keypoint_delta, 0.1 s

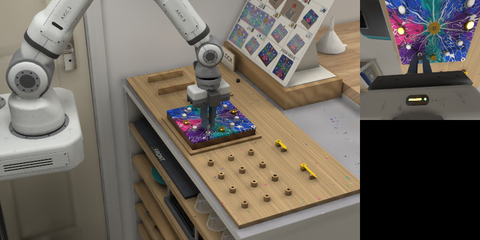R 61 873 1468, -1 100 0, 92 1 39, 12. Base. Camera 952, -1 51 86, 100 2 0

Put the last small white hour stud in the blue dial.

R500501500511500505489500495 B500500500
